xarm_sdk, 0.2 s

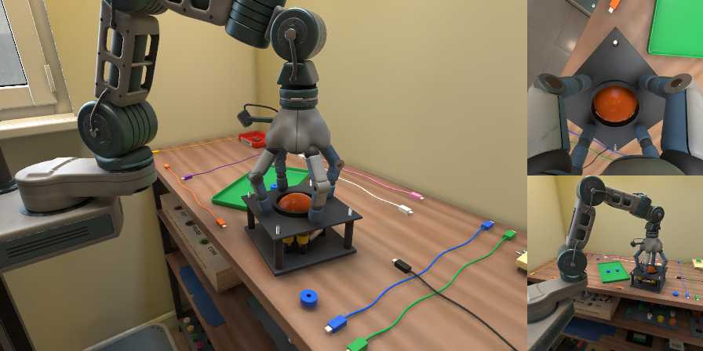R 414 -399 94, 0 0 -100, 98 -21 0, 101, tips 0 -60 157, 60 0 157, 0 60 157, -60 0 157. Base. Camera 95 -787 345, 50 78 -38, 83 -55 -3
arm.set_servo_cartesian([414.0, -398.5, 94.5, -179.7, 0.0, 78.1])
arm.set_gripper_position(537)
arm.move_thumb(0.0, -60.3, 157.1)
arm.move_index(60.4, 0.0, 157.2)
arm.move_middle(0.0, 60.1, 157.1)
arm.move_ring(-60.1, 0.0, 157.4)
base.move(0.0, 0.0, 0.0)

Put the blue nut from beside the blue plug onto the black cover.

arm.set_servo_cartesian([413.4, -399.4, 105.9, -179.8, 0.0, 78.6])
arm.set_gripper_position(540)
arm.move_thumb(0.0, -60.2, 157.0)
arm.move_index(61.5, 0.0, 157.2)
arm.move_middle(0.0, 60.6, 157.1)
arm.move_ring(-61.2, 0.0, 157.4)
